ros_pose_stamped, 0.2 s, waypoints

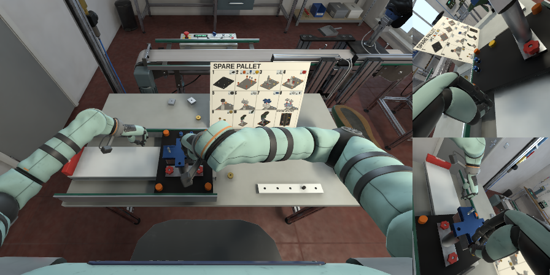R 320 41 264, 0 0 -100, 83 56 0, 5, tips 13 30 104, 20 46 105, 5 47 105. L 459 250 119, 0 0 -100, -50 86 0, 0, tips 13 -37 100, 20 -38 104, 6 -39 104. Base. Head 0 54. Camera 76 2 717, 57 0 -82, 0 -100 0
right_pose: {position: {x: 0.3204, y: 0.0405, z: 0.2639}, orientation: {x: 0.468, y: 0.884, z: -0.001, w: 0.000}}
right_gripper: {position: 0.0045}
right_thumb: {thumb_x: 0.0131, thumb_y: 0.0296, thumb_z: 0.1041}
right_index: {index_x: 0.0196, index_y: 0.0465, index_z: 0.1046}
right_middle: {middle_x: 0.0049, middle_y: 0.0470, middle_z: 0.1054}
left_pose: {position: {x: 0.4594, y: 0.2499, z: 0.1187}, orientation: {x: -0.260, y: 0.966, z: -0.001, w: 0.001}}
left_gripper: {position: 0.0000}
left_thumb: {thumb_x: 0.0130, thumb_y: -0.0373, thumb_z: 0.1005}
left_index: {index_x: 0.0200, index_y: -0.0382, index_z: 0.1041}
left_middle: {middle_x: 0.0064, middle_y: -0.0395, middle_z: 0.1039}
base: {forward: 0.0000, left: 0.0000, turn_left: 0.000}
head: {pan: 0.001, tilt: 0.948}

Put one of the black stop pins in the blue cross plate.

right_pose: {position: {x: 0.3209, y: 0.0752, z: 0.2681}, orientation: {x: 0.497, y: 0.868, z: -0.002, w: 0.000}}
right_gripper: {position: 0.0000}
right_thumb: {thumb_x: 0.0130, thumb_y: 0.0372, thumb_z: 0.1016}
right_index: {index_x: 0.0193, index_y: 0.0443, index_z: 0.1038}
right_middle: {middle_x: 0.0047, middle_y: 0.0414, middle_z: 0.1028}
left_pose: {position: {x: 0.4593, y: 0.2502, z: 0.1187}, orientation: {x: -0.260, y: 0.966, z: 0.000, w: 0.001}}
left_thumb: {thumb_x: 0.0114, thumb_y: -0.0338, thumb_z: 0.1010}
left_index: {index_x: 0.0210, index_y: -0.0402, index_z: 0.1051}
left_middle: {middle_x: 0.0036, middle_y: -0.0410, middle_z: 0.1049}
base: {forward: 0.0000, left: 0.0001, turn_left: 0.000}
